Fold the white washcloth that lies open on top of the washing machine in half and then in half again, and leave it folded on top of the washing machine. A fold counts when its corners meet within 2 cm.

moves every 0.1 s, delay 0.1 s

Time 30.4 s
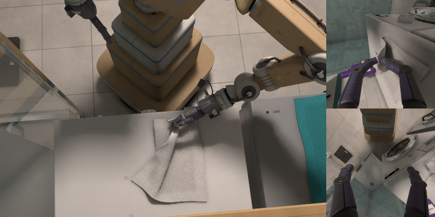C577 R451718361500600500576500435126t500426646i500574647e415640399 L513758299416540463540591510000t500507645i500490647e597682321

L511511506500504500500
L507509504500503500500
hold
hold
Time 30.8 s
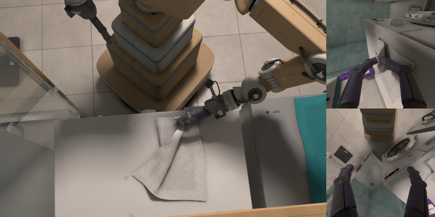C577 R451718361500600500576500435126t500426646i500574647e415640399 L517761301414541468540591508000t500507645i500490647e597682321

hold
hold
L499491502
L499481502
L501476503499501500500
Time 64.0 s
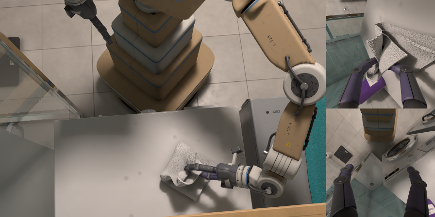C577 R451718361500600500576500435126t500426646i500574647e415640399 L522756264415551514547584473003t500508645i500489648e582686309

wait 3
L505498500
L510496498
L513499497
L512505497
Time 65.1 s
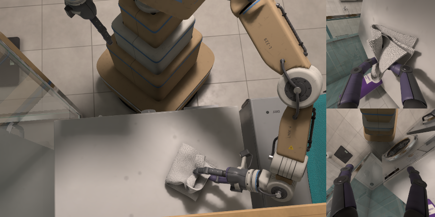C577 R451718361500600500576500435126t500426646i500574647e415640399 L529759262415551515547584473003t500508645i500489648e580689308

L500500501
hold
hold
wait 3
L500500503
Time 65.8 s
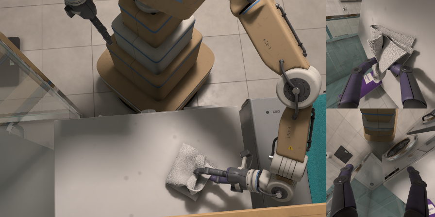C577 R451718361500600500576500435126t500426646i500574647e415640399 L530759262415551514547584473003t500508645i500489648e580690308

L501500505
hold
hold
hold
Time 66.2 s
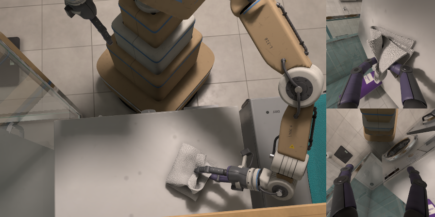C577 R451718361500600500576500435126t500426646i500574647e415640399 L530759262415551514547584473003t500508645i500489648e581689309

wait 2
L500498502t500492496i500520489
L500497502t500504499i500505495
L500496501t500518501i500488498
L499496501t500522502i500481499
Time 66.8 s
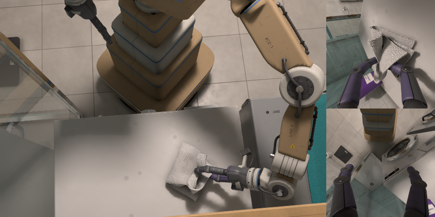C577 R451718361500600500576500435126t500426646i500574647e415640399 L530759263415551514547584473006t500511644i500488647e582689309

Lt500520501i500479500
L500499501499500499500t500509500i500488500
L503499499497500493500t500502500i500496500
L507498498495500487500
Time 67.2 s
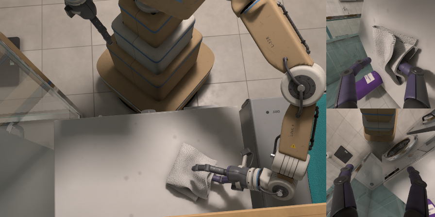C577 R451718361500600500576500435126t500426646i500574647e415640399 L530758262416553514548583473047t500532646i500469646e582688309

L510498497493500484500
L513498496492500483500t500499500
L514496496493500483500
L515492495493500483500
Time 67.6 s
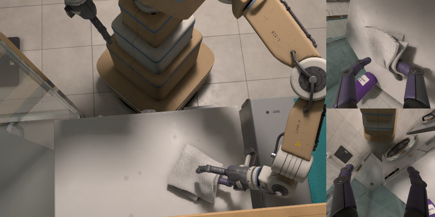C577 R451718361500600500576500435126t500426646i500574647e415640399 L535757260430571507565568465046t500531646i500469647e584680309

L517485491492501484500
L519480488491502485500
L522479485490501486500
L521482484490501487500
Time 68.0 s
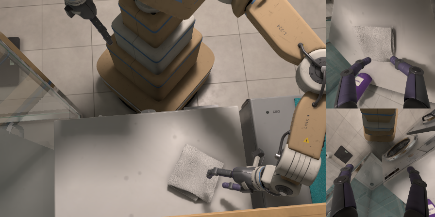C577 R451718361500600500576500435126t500426646i500574647e415640399 L543751256447585499577547458045t500531646i500469647e585675310

L517486486490501486500
L511490489491501487500
L506495494494500492500
hold
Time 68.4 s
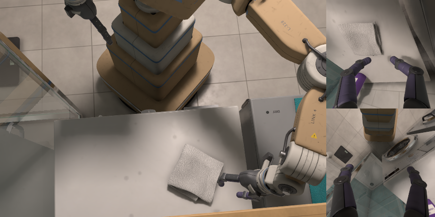C577 R451718361500600500576500435126t500426646i500574647e415640399 L550746250463592488583527452045t500531646i500469647e586672311

hold
hold
L497500501499494497500t500503500i500497500
L495500501499487495500
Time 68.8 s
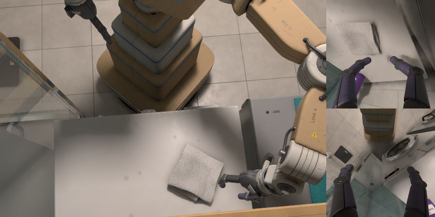C577 R451718361500600500576500435126t500426646i500574647e415640399 L550746249465593486584525453045t500531646i500469647e587672311

L491501501499484495500
L489503500500484494500
L486504499500484494500
L483504498499484494500
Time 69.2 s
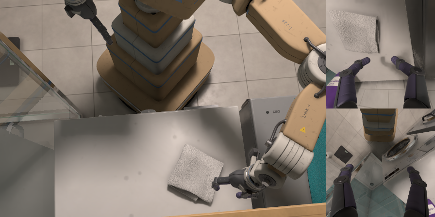C577 R451718361500600500576500435126t500426646i500574647e415640399 L547747249477595479595517472050t500534646i500467646e587672311

L482505498499484495500
L481506498499484494500
L481508498500484494500
L481509498500484494500
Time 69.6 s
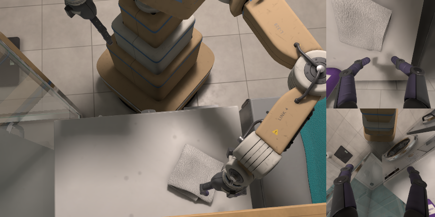C577 R451718361500600500576500435126t500426646i500574647e415640399 L540749247490596474599508495051t500534646i500467646e580670307

L482510498499484494500
L483511498499484494500
L485512499500484495500
L487513499500483494500e461500489
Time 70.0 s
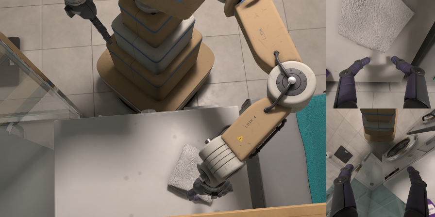C577 R451718361500600500576500435126t500426646i500574647e415640399 L533754246505596474598500518051t500534646i500467646e567669300

L491515500499484494500
L493515500499485494500
L497510501
L499503501500497499500
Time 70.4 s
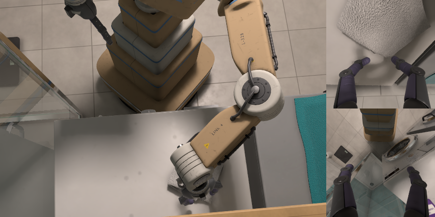C577 R451718361500600500576500435126t500426646i500574647e415640399 L530760245518595476592492539051t500534646i500467646e552671297

hold
hold
hold
L500502502
L500505502
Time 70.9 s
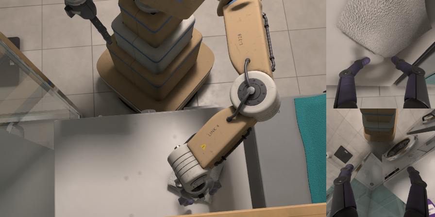C577 R451718361500600500576500435126t500426646i500574647e415640399 L530760245519595476591492540051t500534646i500467646e550671296

L500506501499500500500
L500506501
L500506502
L501506502
